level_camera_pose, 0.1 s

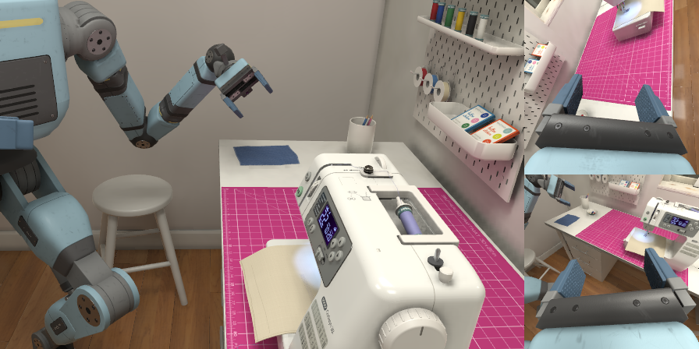R -334 268 648, 82 21 54, 58 -26 -78, 94. L -7 361 1156, 51 35 -78, -74 65 -18, 84. Camera 1334, 2 44 90, 100 -5 0
R416567412582521554558474422094 L498590539551535422426565482084

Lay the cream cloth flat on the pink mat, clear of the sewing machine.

R417567412 L499594526557540428432572487081
